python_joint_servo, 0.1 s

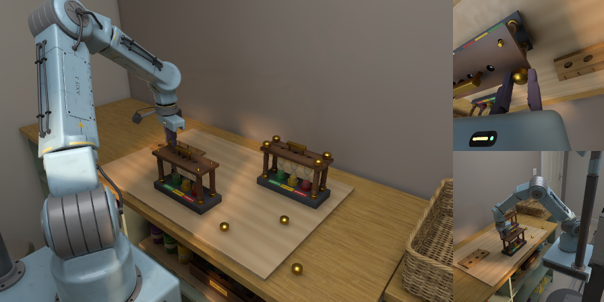R joints -64 38 -47 105 19 61 -3, 476 260 167, -1 1 -100, 22 98 1, 25. Torso joints 570. Base. Camera -135 -514 614, 67 59 -45, 65 -76 -1
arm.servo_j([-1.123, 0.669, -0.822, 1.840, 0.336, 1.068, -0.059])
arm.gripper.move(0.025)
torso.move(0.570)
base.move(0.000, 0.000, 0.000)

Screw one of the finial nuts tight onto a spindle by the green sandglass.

arm.servo_j([-1.188, 0.743, -0.967, 1.828, 0.423, 1.156, 0.295])
arm.gripper.move(0.000)
